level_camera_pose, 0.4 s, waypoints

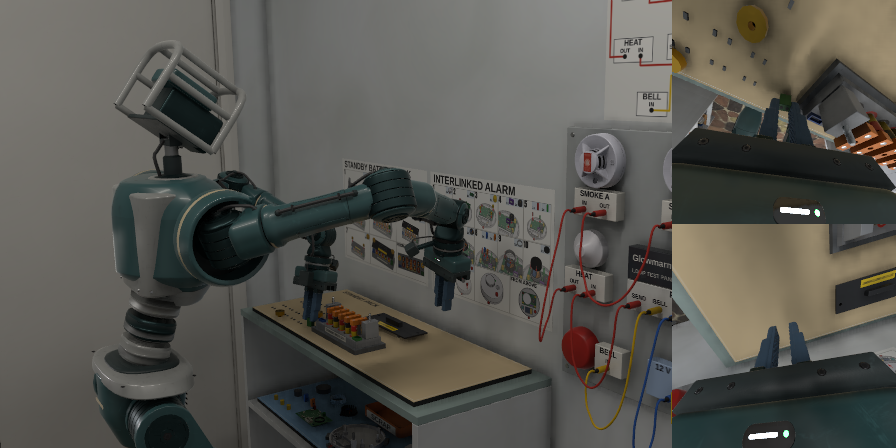R 219 503 1660, -7 99 15, -48 -16 86, 16. L -85 601 1906, -17 97 -18, 74 0 -68, 15. Base. Camera 646, -1 19 98, 100 3 0
R555626665493599515452484586016 L479650726483597482574500432015 B500500500

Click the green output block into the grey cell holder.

L481635710486599496564506423000
